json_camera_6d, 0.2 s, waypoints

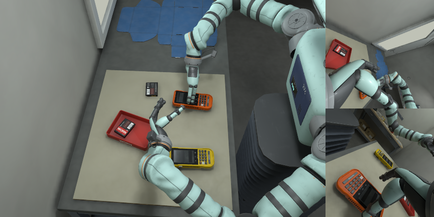R 117 -66 1143, -1 57 82, -15 81 -57, 81, tips 13 -11 103, 17 86 105, 4 90 105. L 24 -10 847, 59 -77 23, 59 22 -78, 81, tips 13 11 103, 17 -88 105, 3 -89 106. Base. Camera 981, -3 -58 -81
{"right": {"position": [0.117, -0.066, 1.143], "rotation": [0.989, 0.128, -0.075, -0.148, 0.809, -0.569], "gripper": 0.081, "thumb": [0.013, -0.011, 0.103], "index": [0.017, 0.086, 0.105], "middle": [0.004, 0.090, 0.105]}, "left": {"position": [0.024, -0.010, 0.847], "rotation": [-0.551, -0.599, -0.581, 0.586, 0.217, -0.780], "gripper": 0.081, "thumb": [0.013, 0.011, 0.103], "index": [0.017, -0.088, 0.105], "middle": [0.003, -0.089, 0.106]}, "base": [0.000, 0.000, 0.000]}

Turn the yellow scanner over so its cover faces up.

{"right": {"position": [0.116, -0.071, 1.136], "rotation": [0.989, 0.126, -0.078, -0.148, 0.809, -0.569], "gripper": 0.081, "thumb": [0.013, -0.011, 0.103], "index": [0.018, 0.090, 0.104], "middle": [0.004, 0.090, 0.105]}, "left": {"position": [0.024, -0.010, 0.847], "rotation": [-0.551, -0.599, -0.581, 0.586, 0.217, -0.780], "gripper": 0.081, "thumb": [0.013, 0.011, 0.103], "index": [0.017, -0.089, 0.104], "middle": [0.003, -0.089, 0.106]}, "base": [0.000, 0.000, 0.000]}
